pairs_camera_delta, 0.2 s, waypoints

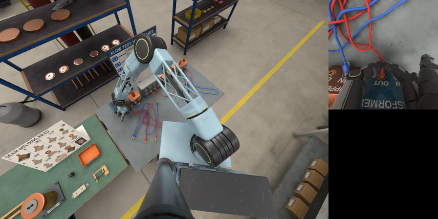R -348 21 1072, -2 37 93, -73 63 -26, 0, tips 0 -13 177, 30 107 171, 0 8 179, -30 94 176. Base. Head 5 68. Camera 1061, 0 -38 -92

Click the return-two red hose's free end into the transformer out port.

position x=-10 y=-11 z=+5 rotation rx=+0.5 ry=-0.4 rz=+0.2 thumb thumb_x=+0 thumb_y=+15 thumb_z=-7 index index_x=+0 index_y=+3 index_z=-2 middle middle_x=+0 middle_y=-23 middle_z=-11 ring ring_x=+0 ring_y=+4 ring_z=-2 | base forward=+0 left=+0 turn_left=+0.0 | head pan=-0.1 tilt=-0.1
